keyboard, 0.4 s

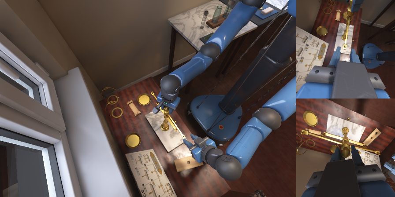R 55 693 316, 0 100 0, 85 0 -52, 36. L 148 704 160, -34 74 57, 86 0 51, 32. Base. Camera 1054, -6 88 48, 100 6 0

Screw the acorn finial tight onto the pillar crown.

R> w1 q18 L> a3 f9 w6
